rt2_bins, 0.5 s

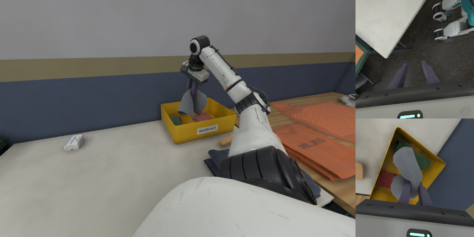R 325 -740 228, 23 -36 -90, 86 -36 36, 22. L 365 315 221, 15 -10 -98, -99 -1 -15, 51. Base. Head -66 29. Camera 107 -83 460, 36 -80 -48, -91 -41 0

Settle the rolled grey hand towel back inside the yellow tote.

0 137 130 125 115 164 183 212 128 128 128 128 128 128 154 128 128 128 128 128
